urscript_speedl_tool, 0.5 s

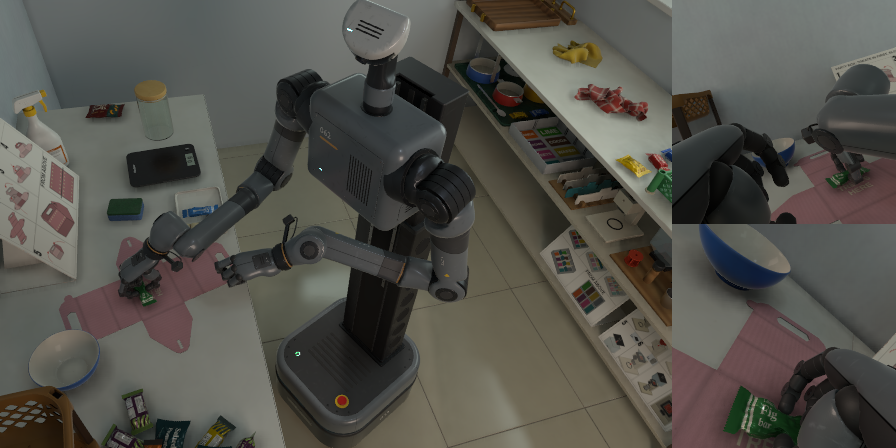R -430 1199 844, 0 100 0, -93 0 -37, 8, tips 17 29 107, 25 62 109, 6 44 74, -13 41 66. L -184 1066 814, -55 82 15, 77 42 49, 13, tips 18 -26 107, 26 -67 109, 6 -44 75, -13 -41 67. Base. Camera 1209, 5 73 68, 100 -7 0

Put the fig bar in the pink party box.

speedl(in_tool([-0.001, -0.001, 0.008, 0.00, 0.00, 0.00]), a=5) # right
rq_move(194) # right
set_thumb([0.000, -0.021, 0.004]) # right
set_index([0.003, 0.027, 0.001]) # right
set_middle([0.000, 0.000, 0.004]) # right
set_ring([0.000, 0.000, 0.002]) # right
speedl(in_tool([0.000, 0.000, 0.000, 0.00, 0.00, 0.00]), a=5) # left
rq_move(221) # left
set_thumb([0.000, 0.000, 0.000]) # left
set_index([0.000, 0.000, 0.000]) # left
set_middle([0.000, 0.000, 0.000]) # left
set_ring([0.000, 0.000, 0.000]) # left
set_base([0.000, 0.000, 0.000])
